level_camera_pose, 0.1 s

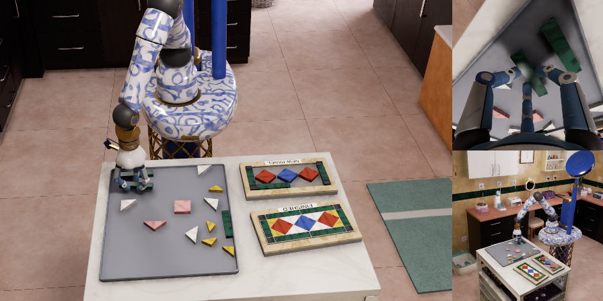R -266 1150 1324, 0 100 0, 89 0 45, 26, tips 0 -21 146, 19 11 146, -18 9 145. Base. Camera 2001, 1 61 79, 100 -1 0
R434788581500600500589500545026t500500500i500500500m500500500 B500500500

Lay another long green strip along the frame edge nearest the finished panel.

R438784581500600500589500545011t500503499i494496497m504501499
